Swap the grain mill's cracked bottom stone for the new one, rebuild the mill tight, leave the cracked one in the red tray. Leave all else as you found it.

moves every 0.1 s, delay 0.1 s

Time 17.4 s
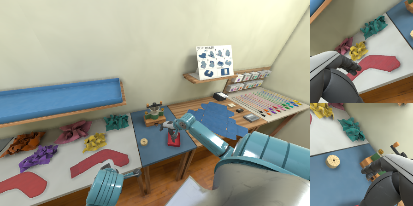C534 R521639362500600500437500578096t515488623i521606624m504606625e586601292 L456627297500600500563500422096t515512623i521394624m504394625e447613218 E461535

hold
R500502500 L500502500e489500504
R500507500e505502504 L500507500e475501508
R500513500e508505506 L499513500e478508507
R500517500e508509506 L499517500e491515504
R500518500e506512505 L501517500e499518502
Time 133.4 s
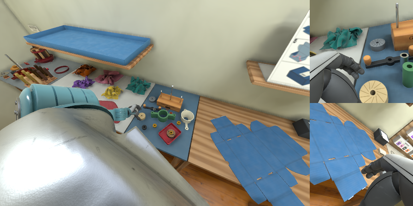C549 R633634220500600500574500568096t515488623i521606624m504606625e571591146 L473663362542591505512500401075t515498625i524408626m506408625e404583299 E547550

L508516501500500500500i500504500m500505500
L505510501t500496500i500504500m500505500
Lt500496500i500504500m500505500
Lt500496500i500505500m500505500
Lt500496500i500505500m500505500
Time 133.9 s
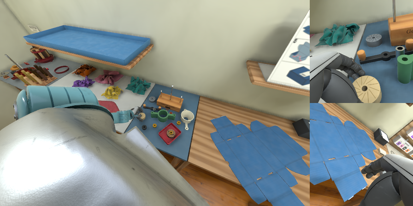C549 R633634220500600500574500568096t515488623i521606624m504606625e571591146 L475668362542591505512500401061t515492625i524415625m506417625e408586298 E547550

Lt500496500i500505500m500505500
Lt500496500i500505500m500505500
Lt500496500i500505500m500505500
Lt500496500i500505500m500505500
Li500501500m500501500
Lt501488499i500504499m500504499
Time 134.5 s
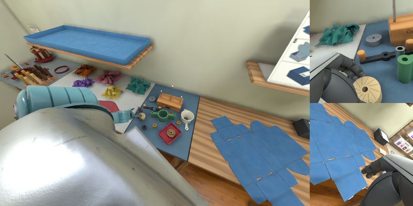C549 R633634220500600500574500568096t515488623i521606624m504606625e571591146 L475667362542591505512500401050t515488625i524422625m506423625e408586298 E547550

Lt501480497i499508499m500508498
Lt501479496i499510498m500509497
Lt501478496i499512498m500512497
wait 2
L500494500
L500488500
L501477502e490484509
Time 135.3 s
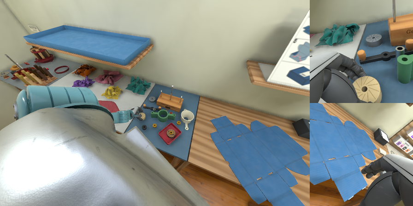C549 R633634220500600500574500568096t515488623i521606624m504606625e571591146 L475666362542591505512500401048t515486624i524423625m506423625e407585299 E547550

L505467504500501500500e488478515
L513459508500502500500e491476523
L521457511500503500500e497478528
L527457515500503500500e503480532
L531458518500503500500e509484534
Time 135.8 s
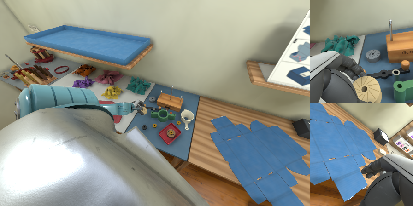C549 R633634220500600500574500568096t515488623i521606624m504606625e571591146 L482647365542591504509500400048t515486624i524423625m506423625e404574311 E547550

L532460519500503500500e513486533
L533462519500503500500e516489531
L534463520500503500500e519492529
L534465520500503500500e522497526
L535465521500503499500e525502523
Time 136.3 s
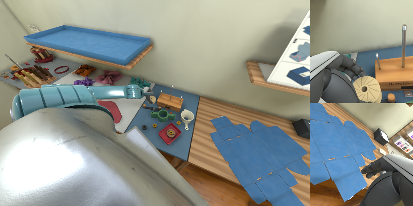C549 R633634220500600500574500568096t515488623i521606624m504606625e571591146 L499627375542591502504500400048t515486624i524423625m506423625e413570327 E547550

L536466521500503499500e529507520
L537467522500503499500e533510519
L538468522500503500500e538511518
L540470523500503500500t502478496e542510518
L540474523501503499500
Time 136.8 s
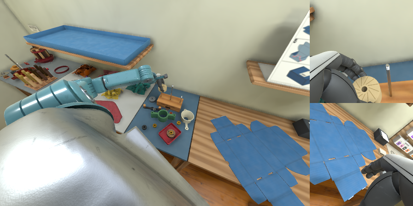C549 R633634220500600500574500568096t515488623i521606624m504606625e571591146 L518611386542591499498499400048t515486624i524423625m506423625e432574336 E547550

L535485520501503499500
L529497516
L517509510500501500500
L507515504
L501511501
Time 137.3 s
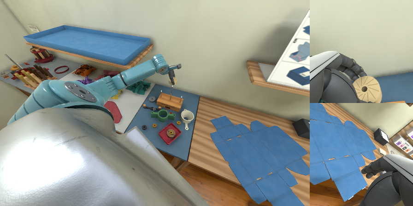C549 R633634220500600500574500568096t515488623i521606624m504606625e571591146 L533608394542591497494499400048t515486624i524423625m506423625e446578339 E547550

L500504500
hold
L500500500
hold
L500501500501500501500
L501504500501500503500
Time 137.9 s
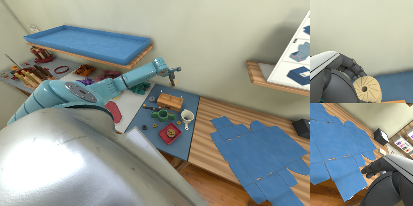C549 R633634220500600500574500568096t515488623i521606624m504606625e571591146 L533610395542591498495500400048t515486624i524423625m506423625e446579339 E547550

L501505500500500503500
L500504501500500502500
L500504501
L500505500
L500505500
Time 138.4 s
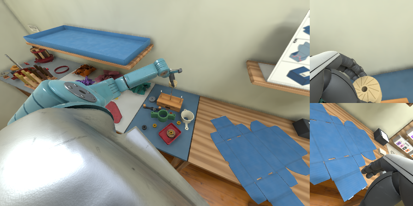C549 R633634220500600500574500568096t515488623i521606624m504606625e571591146 L533613395539592498494500400048t515486624i524423625m506423625e447579339 E547550

hold
hold
hold
L500510500
L500521500
